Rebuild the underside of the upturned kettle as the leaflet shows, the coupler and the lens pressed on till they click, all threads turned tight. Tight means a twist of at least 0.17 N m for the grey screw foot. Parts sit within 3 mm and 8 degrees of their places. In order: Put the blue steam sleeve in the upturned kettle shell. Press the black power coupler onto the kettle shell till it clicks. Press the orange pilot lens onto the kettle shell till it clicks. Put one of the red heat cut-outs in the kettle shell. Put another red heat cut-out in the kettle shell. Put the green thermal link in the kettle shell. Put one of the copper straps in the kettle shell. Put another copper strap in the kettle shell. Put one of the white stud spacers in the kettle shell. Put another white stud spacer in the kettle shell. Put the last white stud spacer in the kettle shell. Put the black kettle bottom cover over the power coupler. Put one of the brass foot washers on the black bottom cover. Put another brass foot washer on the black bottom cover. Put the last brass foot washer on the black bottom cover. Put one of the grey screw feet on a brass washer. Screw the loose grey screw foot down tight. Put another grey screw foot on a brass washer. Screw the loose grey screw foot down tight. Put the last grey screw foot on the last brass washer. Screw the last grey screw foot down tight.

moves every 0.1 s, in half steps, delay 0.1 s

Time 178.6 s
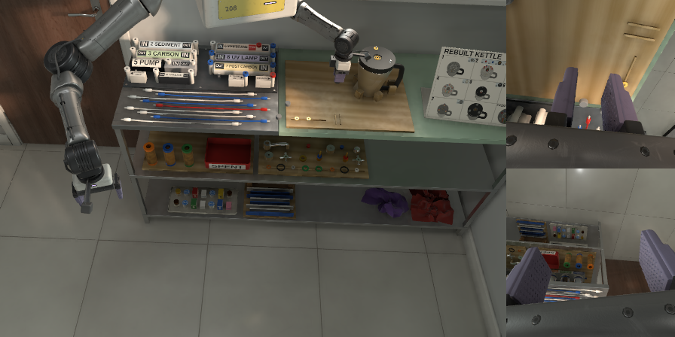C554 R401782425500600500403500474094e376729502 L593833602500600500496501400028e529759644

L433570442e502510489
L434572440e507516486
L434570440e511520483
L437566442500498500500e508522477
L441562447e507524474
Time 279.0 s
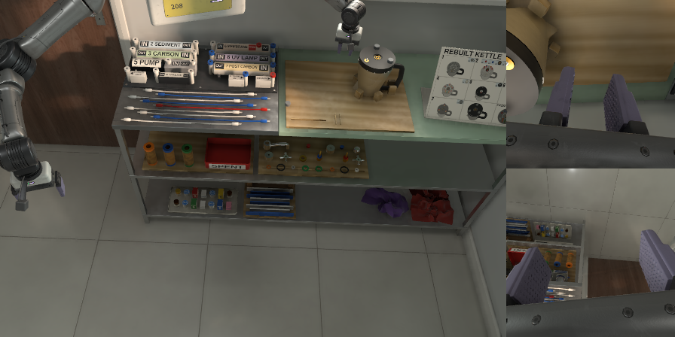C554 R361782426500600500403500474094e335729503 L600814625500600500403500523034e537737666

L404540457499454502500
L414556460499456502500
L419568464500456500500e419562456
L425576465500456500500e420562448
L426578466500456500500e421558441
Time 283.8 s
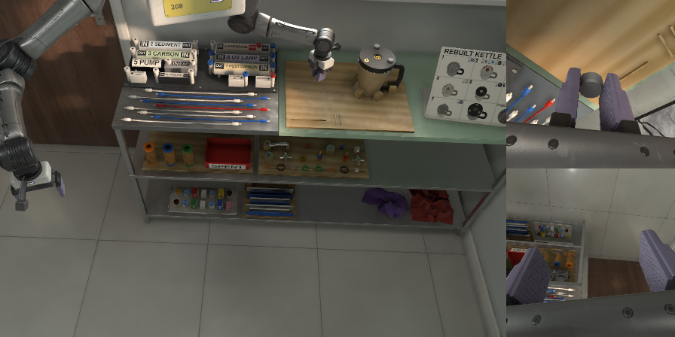C554 R361782426500600500403500474094e335729503 L578833610500600499563500422023e499775626

L569452519501410498500
L567452518500412500500
L570452517500412500500
L570454517502410501500
L570462517502410501500
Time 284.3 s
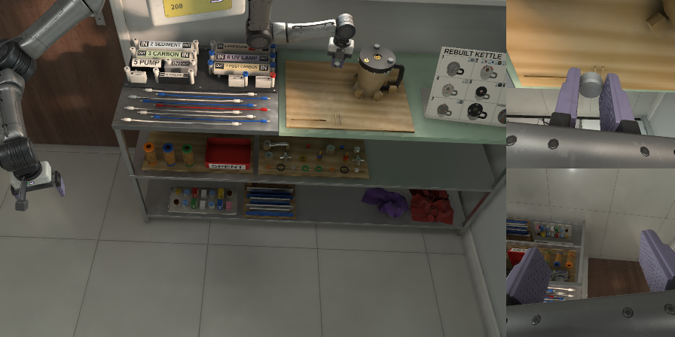C554 R361782426500600500403500474094e335729503 L596820615500600499600500491023e515783612

L569470519503412499500
L569480519501412498500
L568488516501412498500e583492454
L568494516500412500500e586486449
L566498516502416501500e584482448
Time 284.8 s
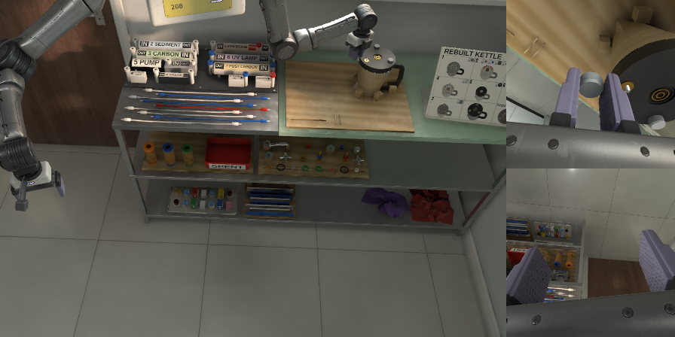C554 R361782426500600500403500474094e335729503 L614813619500600499576500565023e537784598

L553500513502432501500
L537500510503452499500
L519500508501474498500
hold
hold
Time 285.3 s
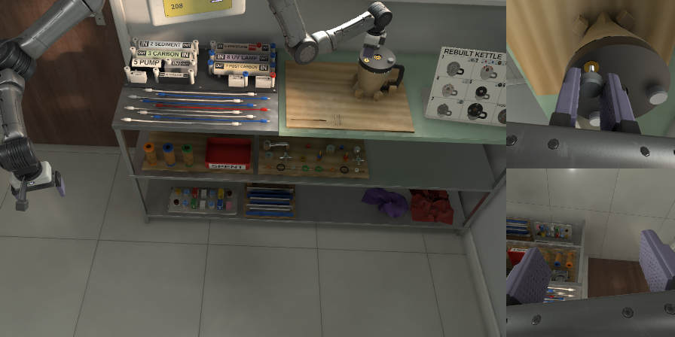C554 R361782426500600500403500474094e335729503 L626813622500600500532500595023e552780590

hold
L500502500
L500506500
L500510500
L500510500
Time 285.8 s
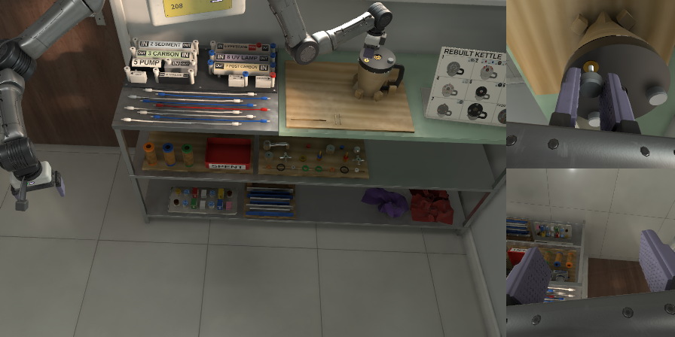C554 R361782426500600500403500474094e335729503 L626813622500600500532500595023e552780590

L500510500
L500510500
L500510500
L500510500502500501500
hold
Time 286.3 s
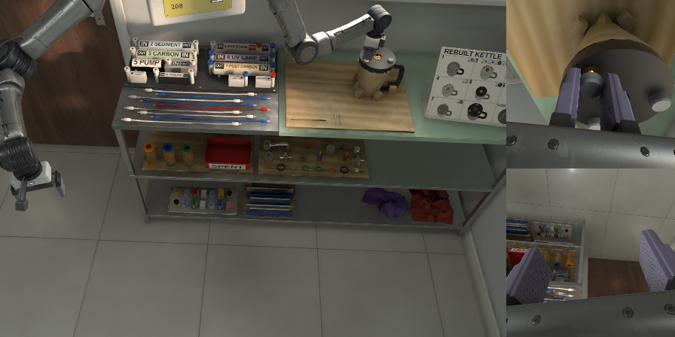C554 R361782426500600500403500474094e335729503 L626816623500600500532500595023e552780590

L500504500
L500504500
L500508500
L500510500
L500510500
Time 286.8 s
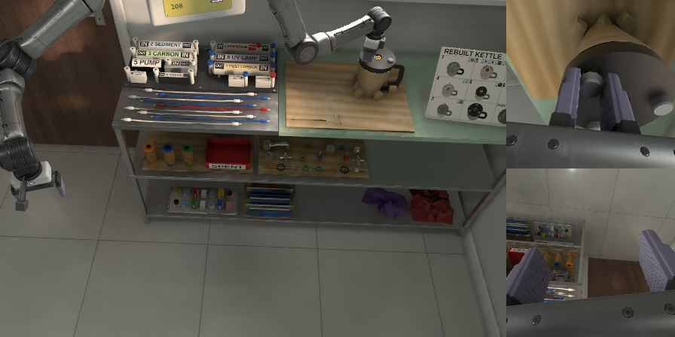C554 R361782426500600500403500474094e335729503 L626818623499600501532500595023e552780590

L500508500
hold
hold
L502504501498550499500
L503504499498600499500
L500504500500624500500e473500582
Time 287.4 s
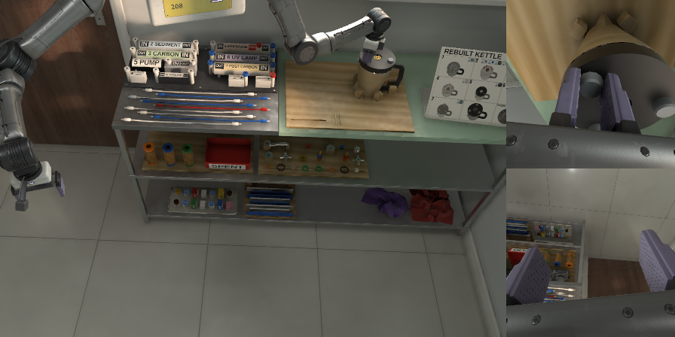C554 R361782426500600500403500474094e335729503 L626818622500600500543500590023e551780591

L500504500500626500500
L500504500500628500500
L502504501497628501500
L502504501497628501500
L502504501500628500500
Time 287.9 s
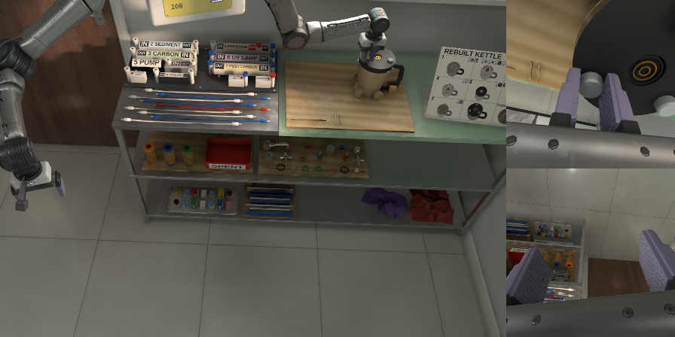C554 R361782426500600500403500474094e335729503 L626819622499600500600501502023e546778612

L500504500500628500500
L502504501500628500500
L502502501498628499500
L502504501498628499500
L502504501500628500500
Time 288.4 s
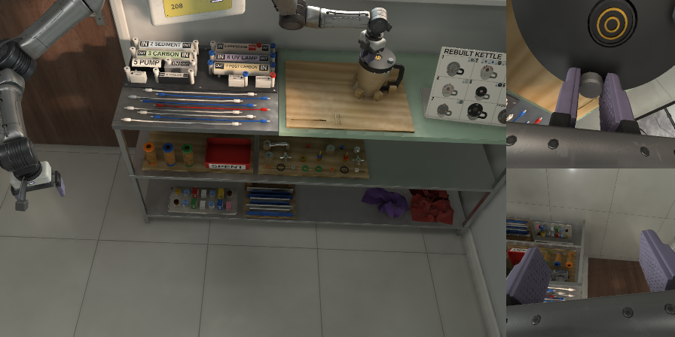C554 R361782426500600500403500474094e335729503 L626819623499600500545501411023e545770630

L502502501500628500500
L502502501500628500500
L502502501500626500500
L503502499500626500500
L503502499500628500500
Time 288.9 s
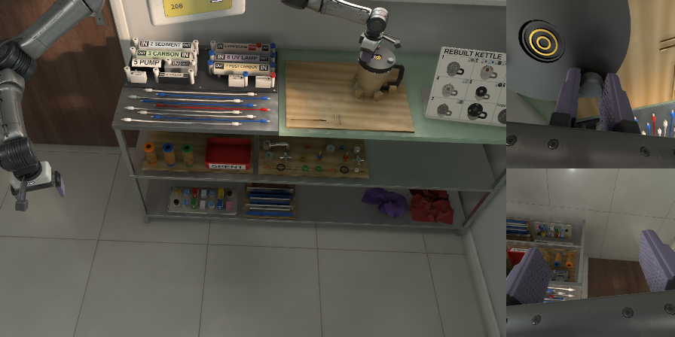C554 R361782426500600500403500474094e335729503 L626819623500600500431500428023e550755647

L502502501500628500500
L502502501499628502500
L503502499500628500500e527456520
L503502499500628500500
L501504498498628499500
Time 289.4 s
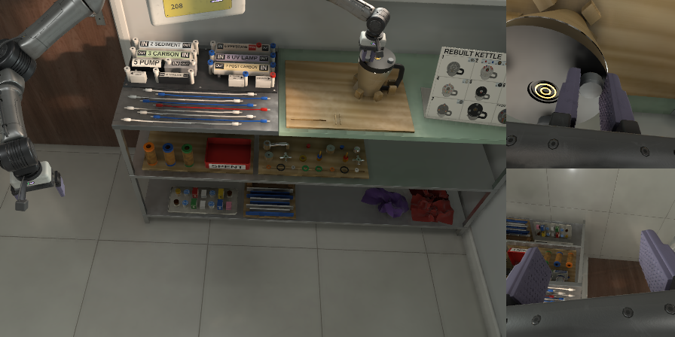C554 R361782426500600500403500474094e335729503 L626819623499600500405499531023e557743654

L502502501498624499500e525462514
L502502501500602500500e506494502
L503502499500574500510e489524491
L501504498500540500507
L500504500500516500500
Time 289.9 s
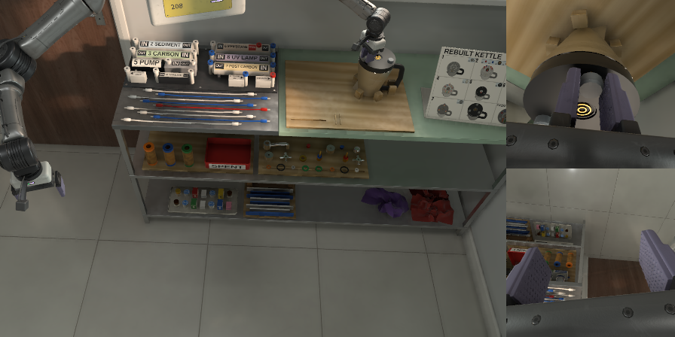C554 R361782426500600500403500474094e335729503 L626819623499600500458500591023e559740655

hold
L500500500500494500500
L500500500501454498500e484522492
L500500500501410498500
L498500499500386500500
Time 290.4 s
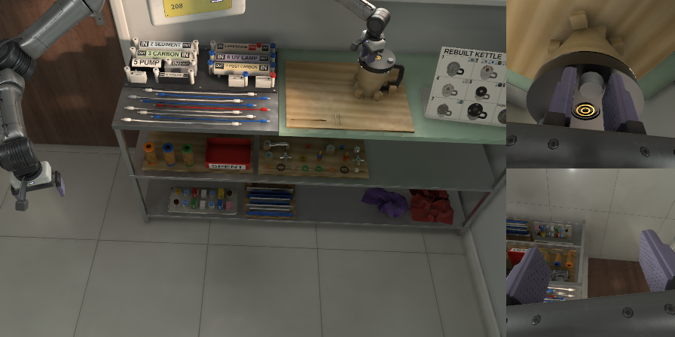C554 R361782426500600500403500474094e335729503 L627819623500600500454499589030e558743654

L498500499500384500500
L500500500500384500500e475548472
L498502499500382500500
L500502500502382501500
L501500498502382501500
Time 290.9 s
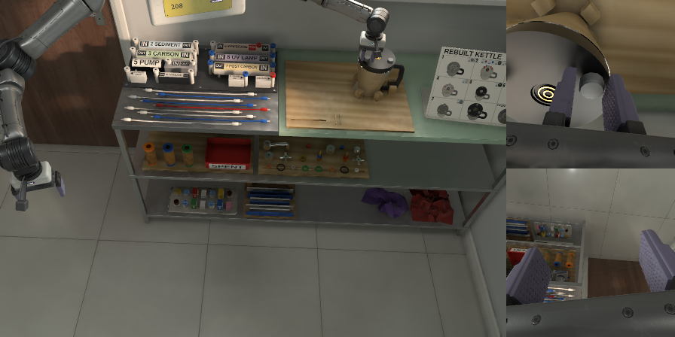C554 R361782426500600500403500474094e335729503 L626819623500600500400500506030e551755648

L501500498501382498500e482548455
L498500499501382498500
L498500499500384500500
L502500501502384501500
L502502501502382501500
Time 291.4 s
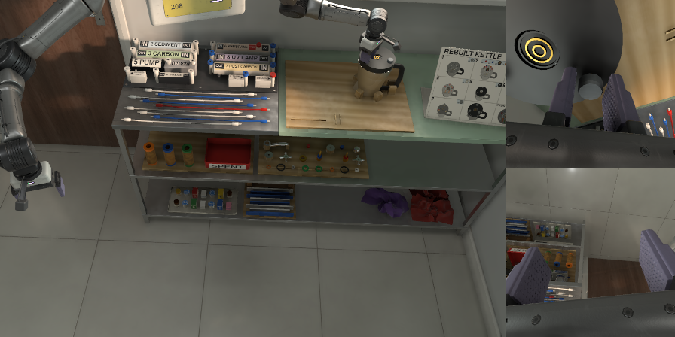C554 R361782426500600500403500474094e335729503 L626819623500600500445500417030e546766637

L500500500500382500500e495540435
L498500499500382500500
L498500499502384501500
L500500500503384499500
L502500501503384499500
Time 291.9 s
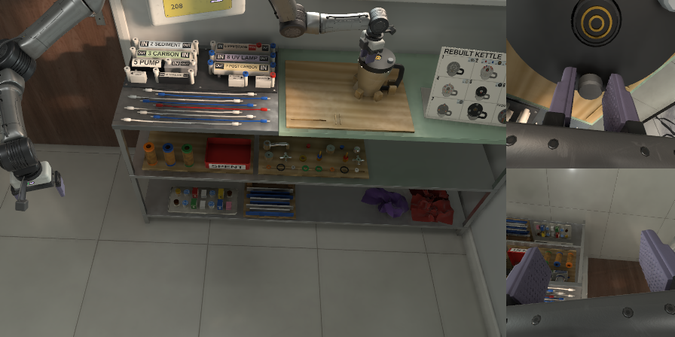C554 R361782426500600500403500474094e335729503 L626819623499600500554500416030e545777617

L501500498500382500500
L501500498500382500500
L500502500502382501500
L500502500503384499500
L500500500503384499500
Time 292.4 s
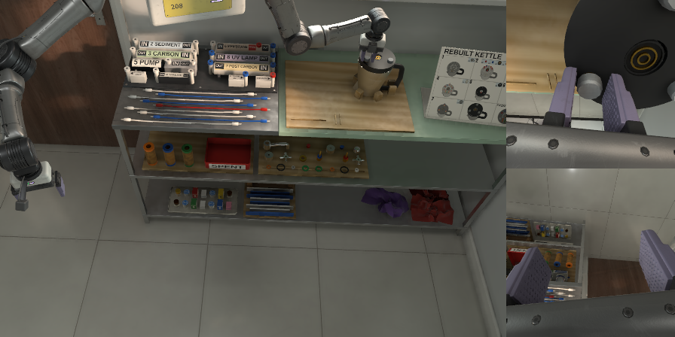C554 R361782426500600500403500474094e335729503 L626819623499600500600501495030e548780602

L500498500503386499500
L500498500500406500500
L501500498500430500490
L500500500502462501500
hold
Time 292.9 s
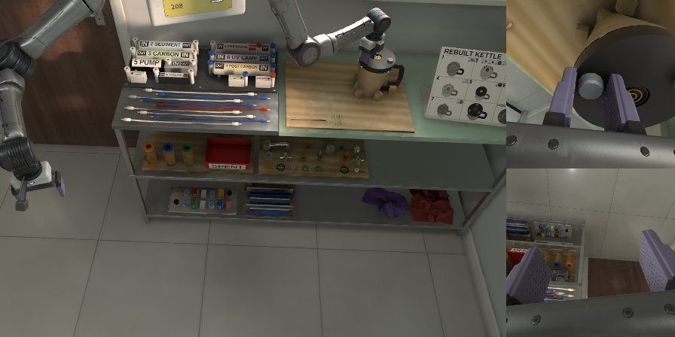C554 R361782426500600500403500474094e335729503 L626819623499600500567501574030e554779585

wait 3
L502500501500500500496
hold
hold
L500500500
hold
L500500500501508498500
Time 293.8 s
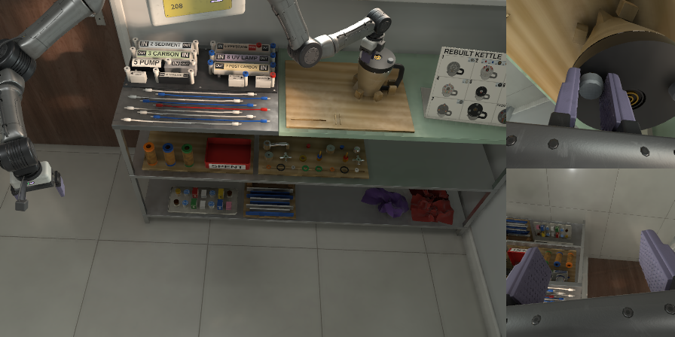C554 R361782426500600500403500474094e335729503 L626819622499600500563501578024e555779584

L502500501500550500500
L502500501498596499500
L499500502498620499500e466508578
L500500500498626499500
L500500500500626500500
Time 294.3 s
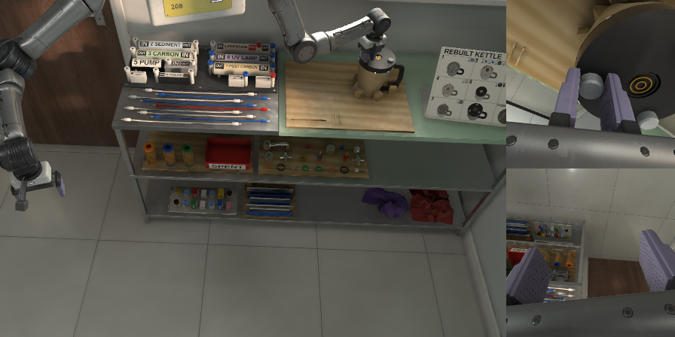C554 R361782426500600500403500474094e335729503 L626819622499600500594501533024e550780594

L500500500500628500500
L500500500498628499500
L499500502497626501500
L502500501499626502500
L502500501500626500500
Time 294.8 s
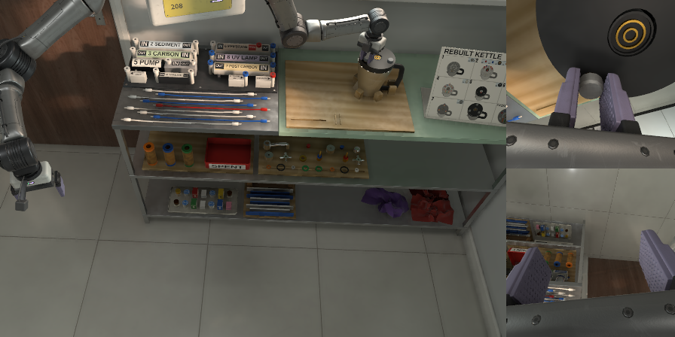C554 R361782426500600500403500474094e335729503 L626819622500600500563500422024e545776618

L502500501500628500500
L502500501500628500500
L502500501500626500500
L502500501498626499500
L502500501500626500500
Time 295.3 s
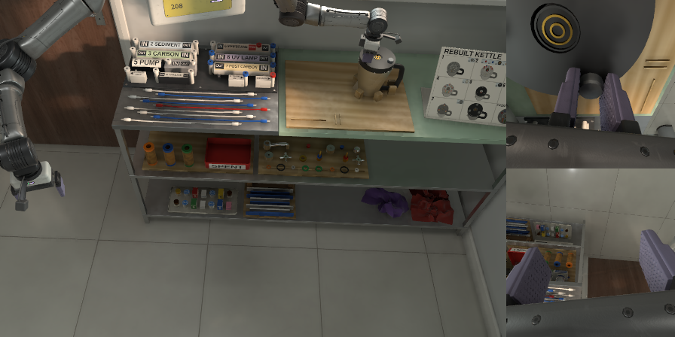C554 R361782426500600500403500474094e335729503 L626819623499600500467500406024e545769633

L502500501500626500500
L502500501499626502500e520452546
L502500501499626502500
L503500499500626500500
L502500501498626499500
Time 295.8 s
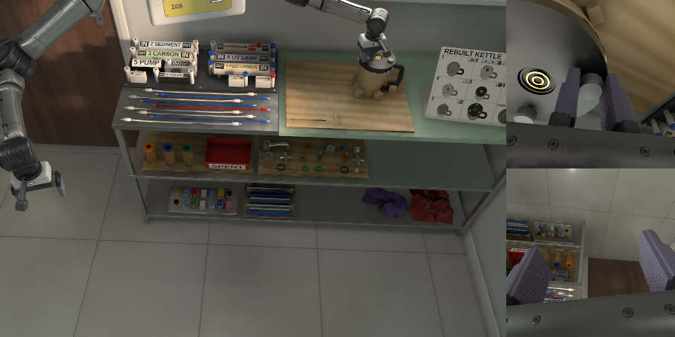C554 R361782426500600500403500474094e335729503 L626819623499600500401499489024e550756647

L502500501497626501500e525454528
L503500499500626500500
L503500499500626500500
L503500499500622500500
L502500501500600500500
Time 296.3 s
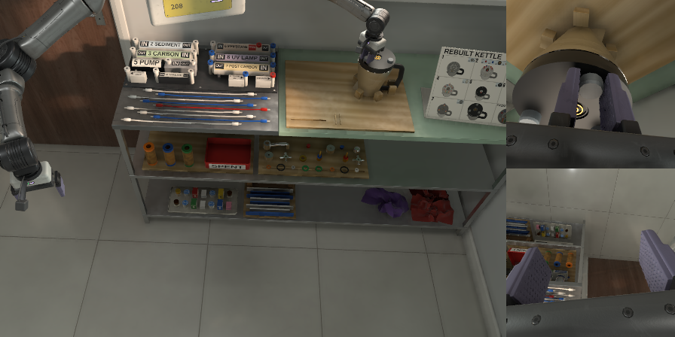C554 R361782426500600500403500474094e335729503 L626819623499600500447500585024e557744654

L500500500500572500510e513478506
L500500500500540500506
hold
hold
L500500500500492500500
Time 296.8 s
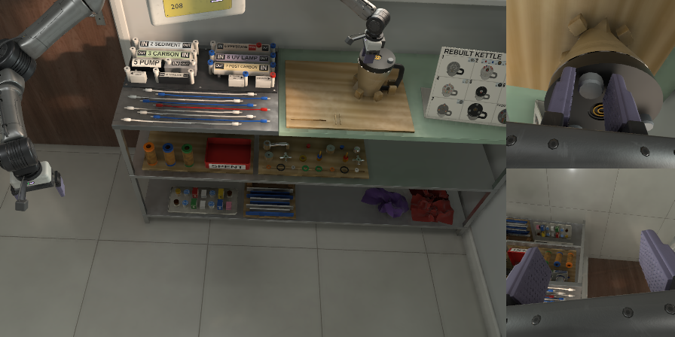C554 R361782426500600500403500474094e335729503 L626819623499600500500500600030e561738656

L500500500500454500500
L500500500500410500500
L500500500500386500500
L500500500501382498500e472546481
L500500500503382499500
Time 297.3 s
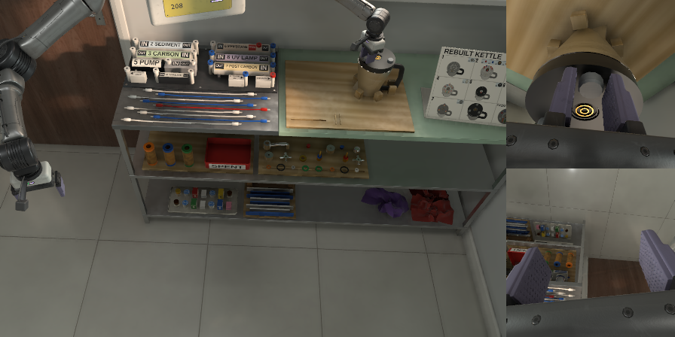C554 R361782426500600500403500474094e335729503 L626819623499600500450500586030e557743654

L498502499502382501500
L500500500500384500500
L500500500500384500500e476550468
L498500499500382500500
L499502497502382501500
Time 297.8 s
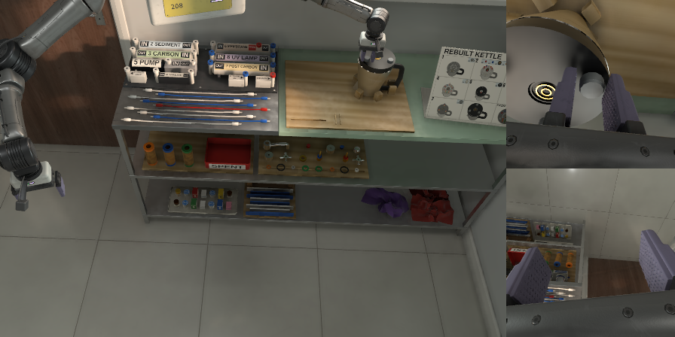C554 R361782426500600500403500474094e335729503 L626819623499600500400499500030e551755648

L500500500503382499500
L500500500501384498500
L500500500500384500500e484546447
L500500500500384500500
L501500498502382501500
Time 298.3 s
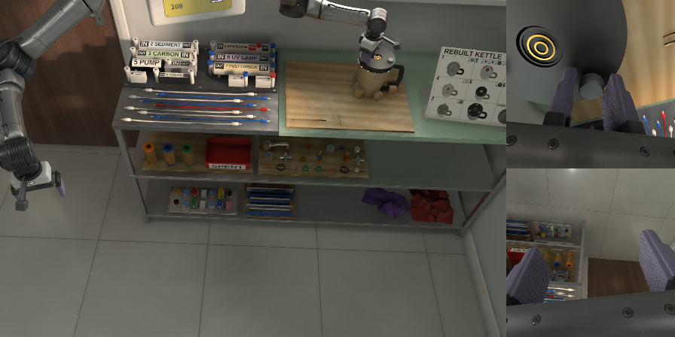C554 R361782426500600500403500474094e335729503 L626819623500600500450500413030e546766636

L500500500502382501500
L500502500502382501500
L500502500501382498500
L500500500501384498500
L500500500502384501500
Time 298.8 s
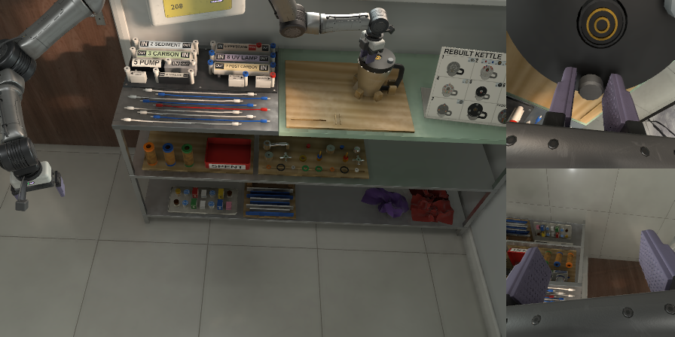C554 R361782426500600500403500474094e335729503 L626819623499600500551500414030e545776620

L501500498502382501500
L501500498502382501500
L498500499501384498500
L500500500501388498500
L500500500502406501500
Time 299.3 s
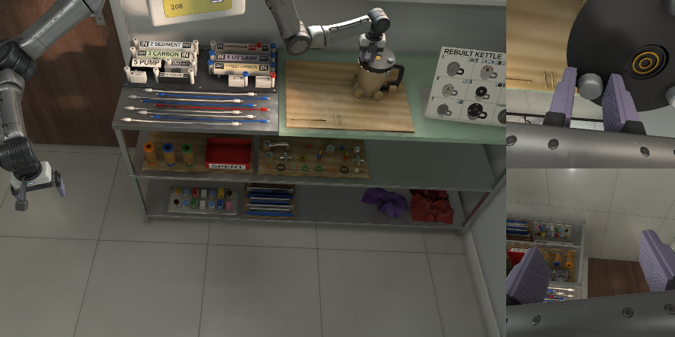C554 R361782426500600500403500474094e335729503 L626819623499600500600501501030e548780602

L503500499502430501490
L502500501502462501500
hold
hold
L500500500501500498500
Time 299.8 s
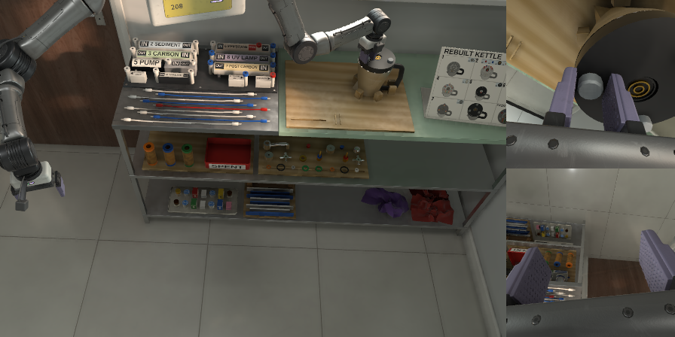C554 R361782426500600500403500474094e335729503 L626820623499600500586501551027e551780592

hold
hold
hold
L502498501500550500500
L502498501500600500500
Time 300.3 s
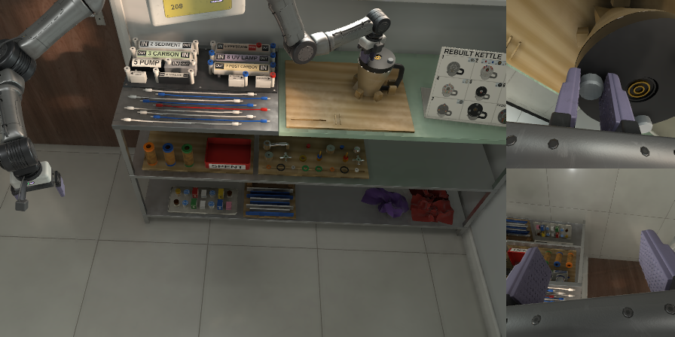C554 R361782426500600500403500474094e335729503 L626820622499600500587500550023e551780592

L501500503498624499500
L500500500498626499500
L500500500499628502500
L500500500499628502500
L502498501499628502500
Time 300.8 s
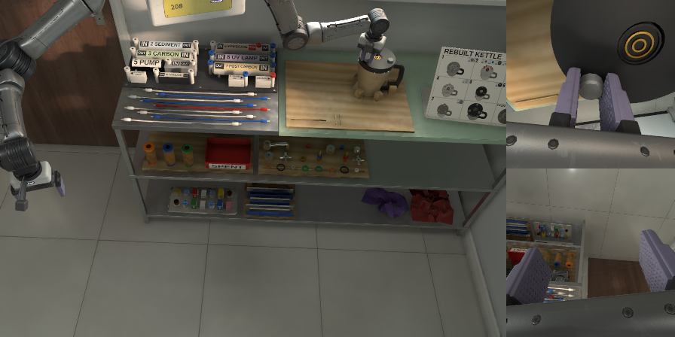C554 R361782426500600500403500474094e335729503 L626820623499600501584501445023e546779609

L500500500500626500500
L502500501500626500500
L502500501499626502500
L502498501499628502500
L500500500500628500500
